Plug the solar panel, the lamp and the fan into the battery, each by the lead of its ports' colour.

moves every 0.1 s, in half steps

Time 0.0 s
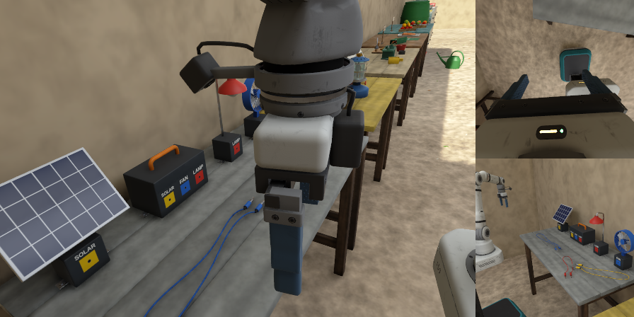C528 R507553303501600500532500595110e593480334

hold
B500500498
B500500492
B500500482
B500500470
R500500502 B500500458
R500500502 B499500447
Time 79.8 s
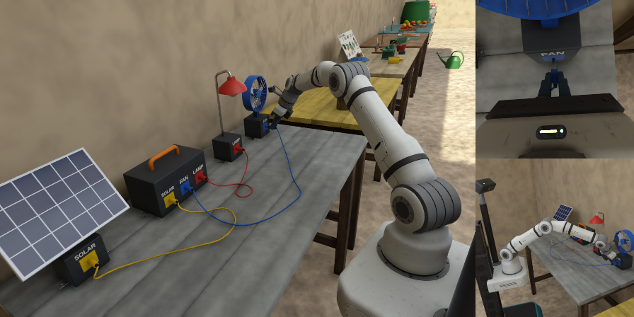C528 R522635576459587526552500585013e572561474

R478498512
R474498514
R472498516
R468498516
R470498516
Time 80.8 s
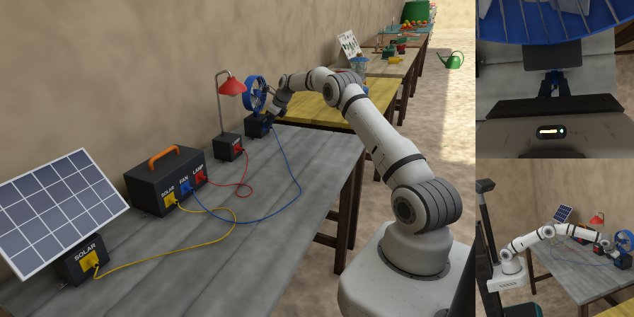C528 R517635579460588524552500585012e569568478

R500498498
R502498496
R504496496
hold
hold
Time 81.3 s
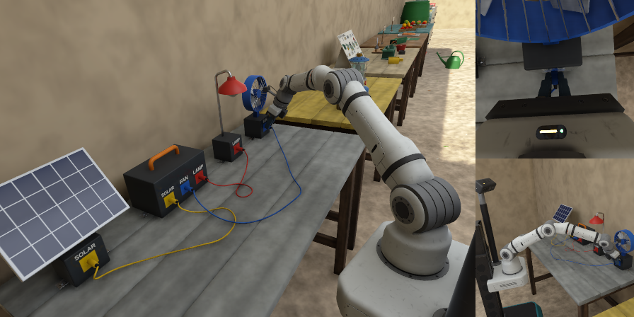C528 R517635579458587526553500585012e570566477

R500498498500500500500
hold
hold
hold
R500498500500500500500
hold
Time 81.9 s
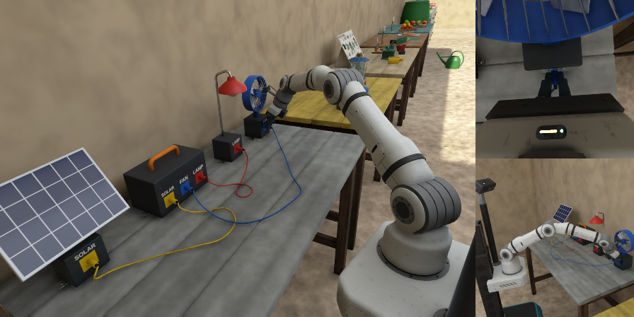C528 R517635579459587526553499585012e570566477

hold
hold
R500500500500500500522
hold
hold
hold
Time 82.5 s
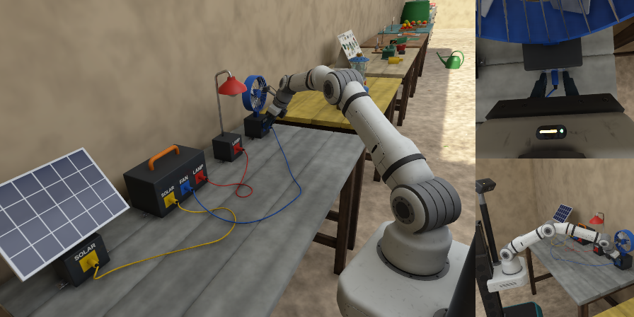C528 R517635579459587526553499585034e569566477

hold
hold
R504494496
R514472490500498502500
R526450478
R538430454
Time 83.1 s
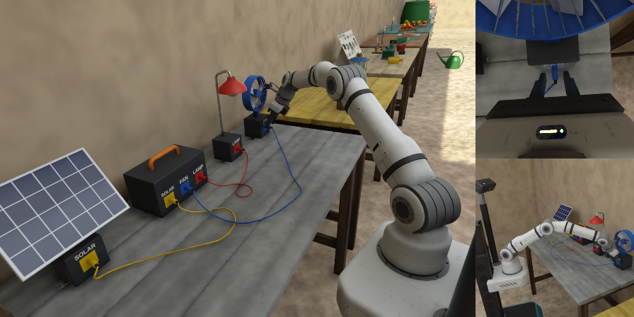C528 R520630577458587526552500585034e572561474

R542424430
R544430408
R542440398
R540444394
R540444394
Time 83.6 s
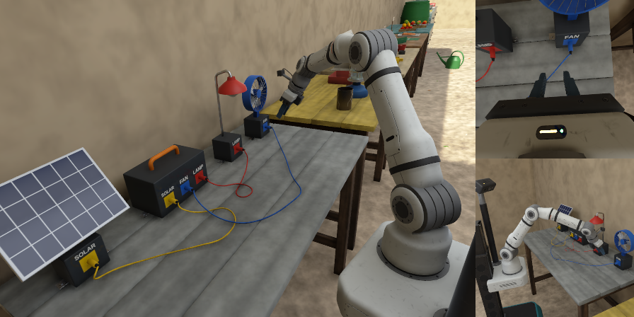C528 R531612553458587526552500585034e580535451

R540446394
R536450400
R532456414
R526464432
R518474452
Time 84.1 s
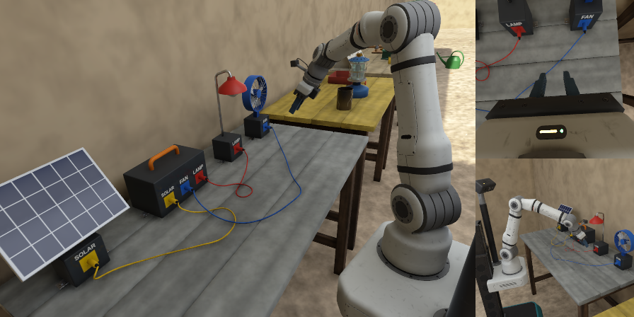C528 R540599528458587526552500585034e587522426

R512484468
R506494484
hold
hold
hold
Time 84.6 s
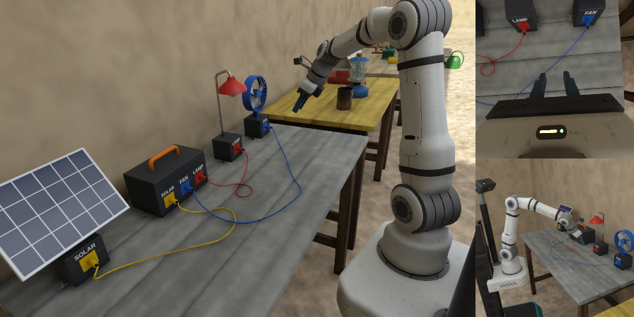C528 R542597523458587526552500585034e588520422

hold
hold
hold
hold
hold
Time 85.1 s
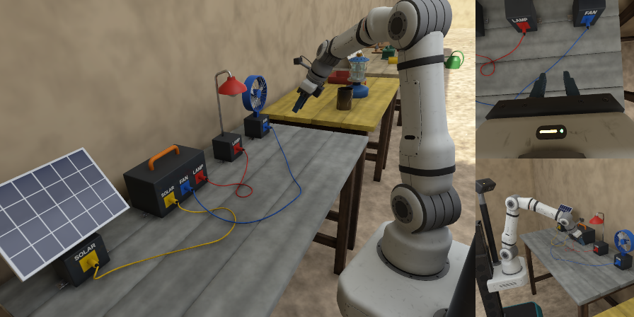C528 R542597523458587526552500585034e588520422

hold
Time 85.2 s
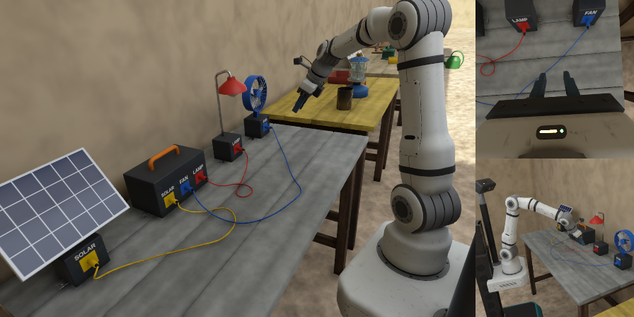C528 R542597523458587526552500585034e588520422

hold
hold
hold
R500498500
hold
hold
R500500500
done
